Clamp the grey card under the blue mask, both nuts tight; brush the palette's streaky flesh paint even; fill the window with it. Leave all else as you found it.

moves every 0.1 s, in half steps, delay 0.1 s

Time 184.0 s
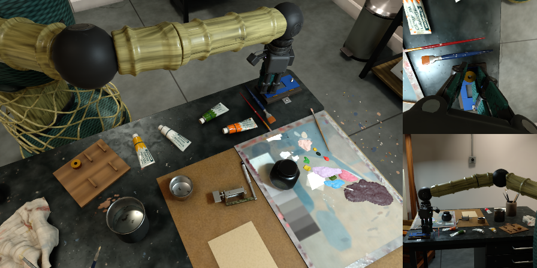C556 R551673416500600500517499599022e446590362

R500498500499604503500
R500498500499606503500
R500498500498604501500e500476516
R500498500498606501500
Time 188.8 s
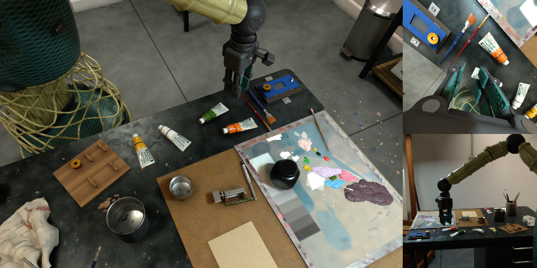C556 R522659402501600500438501422031e422542369

R417496459499464503503e437486433
R416498457499464503500e436488436
R415498460499464503500e433490440
R415500460501464502500e431494439
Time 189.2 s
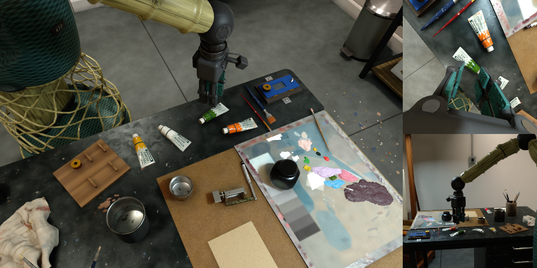C556 R501658392501600500465500406034e404537352

R417500459500464500500e429496440
R417500459498466501500e427500441
R417500459499466503500e427502444
R416500457499464503500e424506443
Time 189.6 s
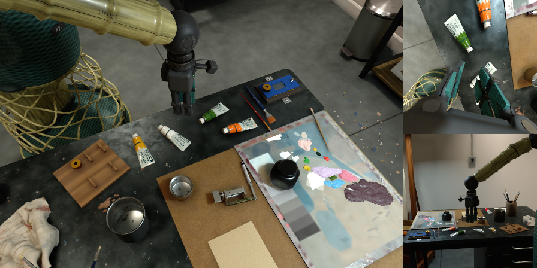C556 R485658384501600500488500401034e392536342

R417498459500464500500e419510443
R415500460500464500500e416514445
R415500460499464503500e415518448
R417502459499464503500e414522449
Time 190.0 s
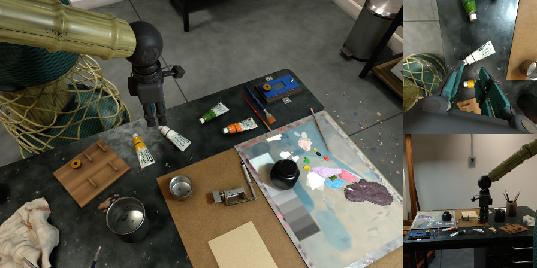C556 R464658374501600500519500402034e369539326

R417504459498464501500e409526450
R414504458498464501500e406532452
R414506458499464503500e404538453
R417508459499466503500e402544456
